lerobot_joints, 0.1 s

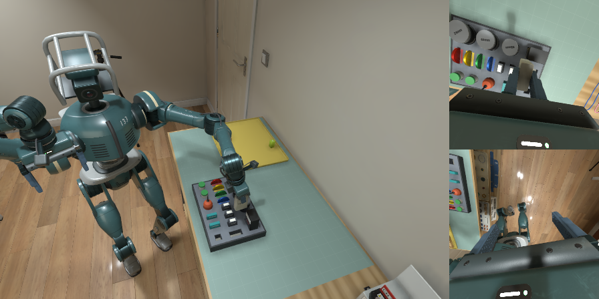R joints 158 41 -120 95 -41 106 -133, 355 -218 454, 0 0 -100, 0 -100 0, 110. L joints 90 29 -79 63 -109 103 100, 605 262 192, 8 22 -97, 93 -36 0, 23. Torso joints 387. Base. Camera 1002 -220 984, -54 52 -66, 68 73 2
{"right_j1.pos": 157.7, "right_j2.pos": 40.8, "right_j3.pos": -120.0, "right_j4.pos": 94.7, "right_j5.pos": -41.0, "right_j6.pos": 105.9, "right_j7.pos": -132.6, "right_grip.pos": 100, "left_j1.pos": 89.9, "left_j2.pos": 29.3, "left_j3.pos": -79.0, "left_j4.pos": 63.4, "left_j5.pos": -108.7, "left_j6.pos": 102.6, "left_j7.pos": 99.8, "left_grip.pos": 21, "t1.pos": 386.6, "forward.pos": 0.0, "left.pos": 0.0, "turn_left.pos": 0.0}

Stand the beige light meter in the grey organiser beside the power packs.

{"right_j1.pos": 157.8, "right_j2.pos": 40.7, "right_j3.pos": -120.0, "right_j4.pos": 94.7, "right_j5.pos": -40.9, "right_j6.pos": 106.0, "right_j7.pos": -132.6, "right_grip.pos": 100, "left_j1.pos": 88.4, "left_j2.pos": 20.6, "left_j3.pos": -80.4, "left_j4.pos": 53.6, "left_j5.pos": -110.6, "left_j6.pos": 98.1, "left_j7.pos": 97.0, "left_grip.pos": 15, "t1.pos": 386.6, "forward.pos": -0.1, "left.pos": 0.0, "turn_left.pos": 0.0}
